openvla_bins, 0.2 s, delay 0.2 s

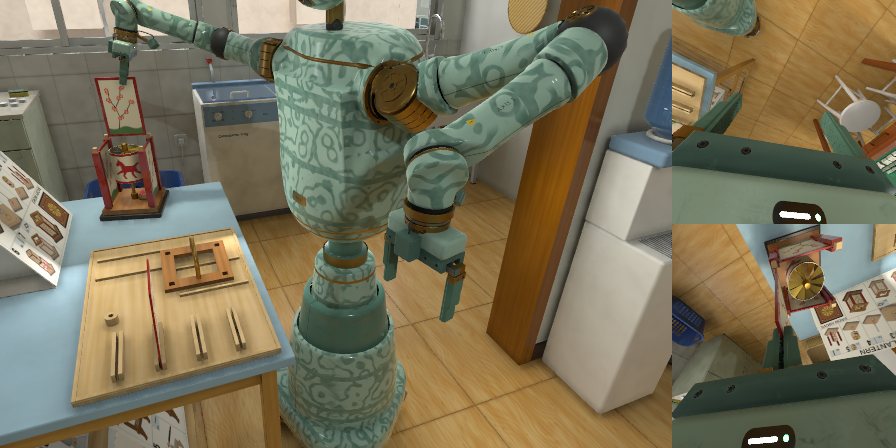R -665 -449 1437, -25 87 43, 16 47 -87, 3. L 124 103 703, -3 87 49, 60 40 -69, 110. Base. Camera 717, 2 -88 -48

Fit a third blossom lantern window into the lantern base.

128 131 130 128 128 128 0 128 128 128 128 128 128 255 128 128 128
